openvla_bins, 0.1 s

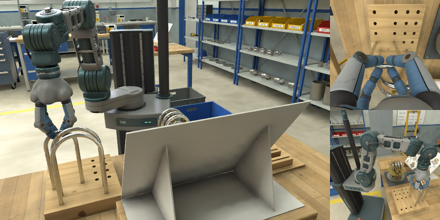R -308 61 769, 3 94 33, 91 12 -40, 17, tips 0 -16 157, 16 0 156, 0 20 157, -21 0 156. Base. Camera 561, -2 -93 -37

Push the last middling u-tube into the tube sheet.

128 128 128 128 128 128 1 128 128 128 128 128 128 128 128 128 128 128 128 128 128 128
